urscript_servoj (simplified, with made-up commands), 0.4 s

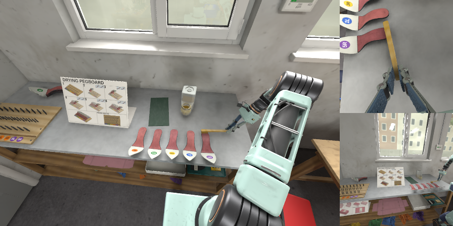R joints 29 67 -1 67 22 70 45, 523 -174 42, -16 47 -87, 99 9 -13, 13. Torso joints 405. Base. Head 6 49. Camera -1 143 759, 65 7 -75, 10 -99 0
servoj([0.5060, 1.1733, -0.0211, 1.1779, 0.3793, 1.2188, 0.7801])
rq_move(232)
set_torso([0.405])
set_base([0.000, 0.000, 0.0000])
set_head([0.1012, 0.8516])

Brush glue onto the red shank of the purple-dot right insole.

servoj([0.7169, 0.9470, 0.0830, 1.6797, 0.4832, 0.8534, 0.4130])
rq_move(239)
set_head([0.0982, 0.8502])
